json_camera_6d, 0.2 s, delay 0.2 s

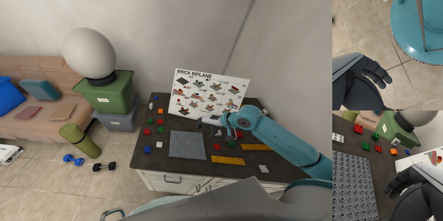R 200 108 573, 0 68 73, -68 -54 50, 52, tips 15 13 124, 21 80 125, 4 81 125. L -245 828 516, 11 99 6, 21 4 -98, 52, tips 15 -13 124, 21 -80 125, 4 -80 125. Base. Head -14 47. Camera 1500, 0 -68 -73
{"right": {"position": [0.200, 0.108, 0.573], "rotation": [-0.734, 0.496, -0.464, -0.679, -0.536, 0.501], "gripper": 0.052, "thumb": [0.015, 0.013, 0.124], "index": [0.021, 0.080, 0.125], "middle": [0.004, 0.081, 0.125]}, "left": {"position": [-0.245, 0.828, 0.516], "rotation": [0.972, -0.118, 0.204, 0.209, 0.038, -0.977], "gripper": 0.052, "thumb": [0.015, -0.013, 0.124], "index": [0.021, -0.080, 0.125], "middle": [0.004, -0.080, 0.125]}, "base": [0.000, 0.000, 0.000], "head": [-0.250, 0.818]}

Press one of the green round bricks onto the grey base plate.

{"right": {"position": [0.235, 0.103, 0.560], "rotation": [-0.666, 0.545, -0.510, -0.746, -0.487, 0.455], "gripper": 0.052, "thumb": [0.016, 0.013, 0.124], "index": [0.021, 0.080, 0.125], "middle": [0.004, 0.081, 0.125]}, "left": {"position": [-0.245, 0.828, 0.516], "rotation": [0.972, -0.118, 0.204, 0.210, 0.039, -0.977], "gripper": 0.052, "thumb": [0.015, -0.013, 0.124], "index": [0.021, -0.080, 0.125], "middle": [0.004, -0.081, 0.125]}, "base": [0.000, 0.000, 0.000], "head": [-0.250, 0.818]}
